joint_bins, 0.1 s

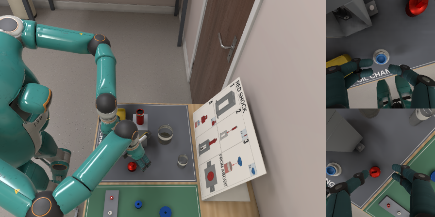R joints 75 49 -62 93 -103 84 -77, 517 -142 75, 14 8 -99, 70 -71 4, 51, tips 0 -35 145, 12 33 147, -12 33 147. L joints 84 25 -73 92 -100 88 -29, 405 -31 46, 0 1 -100, -39 -92 0, 30, tips 0 24 129, 12 -23 130, -12 -23 131. Torso joints 487. Base. Camera 543 -592 972, 7 62 -78, 100 -2 7

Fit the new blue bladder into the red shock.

128 125 126 125 131 132 125 104 128 128 128 128 128 128 128 128 128 128 128 128 128 128 128 128 62 128 128 128 128 128 128 128 128 128 128 128 128 128
